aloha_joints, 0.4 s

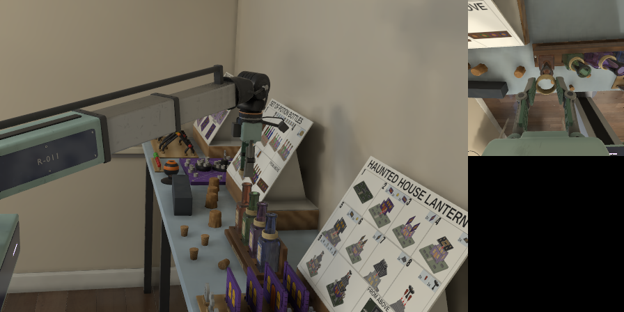R joints -37 98 182 182 0 -98 38, 700 493 1005, -1 0 -100, -1 -100 0, 37. Torso joints 633. Base. Camera 315 -989 1429, 22 94 -25, 98 -21 5
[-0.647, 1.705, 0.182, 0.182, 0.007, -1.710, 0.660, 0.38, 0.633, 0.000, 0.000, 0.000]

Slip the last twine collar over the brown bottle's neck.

[-0.646, 1.700, 0.183, 0.183, -0.003, -1.698, 0.645, 0.34, 0.633, 0.000, 0.000, 0.000]
